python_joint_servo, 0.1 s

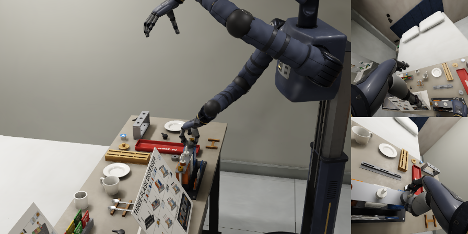R joints 22 24 -54 101 -5 -96 90, 477 -155 141, -1 0 -100, 77 -64 0, 26, tips 11 26 123, 24 69 125, 6 66 124, -10 43 56, -22 42 51. L joints 119 -6 -84 55 -101 91 -119, 590 -110 676, 0 0 -100, -100 0 0, 96, tips 15 12 123, 21 -106 124, 4 -106 125, -13 -107 122, -28 -104 102. Torso joints 891. Base. Camera 754 1643 1183, -11 -89 -45, -99 13 -2
right.servo_j([0.385, 0.413, -0.947, 1.757, -0.095, -1.673, 1.570])
right.gripper.move(0.026)
right.move_thumb(0.011, 0.026, 0.123)
right.move_index(0.024, 0.069, 0.125)
right.move_middle(0.006, 0.066, 0.124)
right.move_ring(-0.010, 0.043, 0.056)
right.move_little(-0.022, 0.042, 0.051)
left.servo_j([2.072, -0.113, -1.464, 0.966, -1.759, 1.590, -2.072])
left.gripper.move(0.096)
left.move_thumb(0.015, 0.012, 0.123)
left.move_index(0.021, -0.106, 0.124)
left.move_middle(0.004, -0.106, 0.125)
left.move_ring(-0.013, -0.107, 0.122)
left.move_little(-0.028, -0.104, 0.102)
torso.move(0.891)
base.move(0.000, 0.000, 0.000)

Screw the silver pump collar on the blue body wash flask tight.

right.servo_j([0.389, 0.404, -0.945, 1.747, -0.095, -1.675, 1.573])
right.gripper.move(0.027)
right.move_thumb(0.010, 0.024, 0.123)
right.move_index(0.024, 0.070, 0.125)
right.move_middle(0.006, 0.067, 0.124)
right.move_ring(-0.010, 0.042, 0.056)
right.move_little(-0.021, 0.042, 0.051)
left.servo_j([2.071, -0.112, -1.464, 0.964, -1.759, 1.589, -2.074])
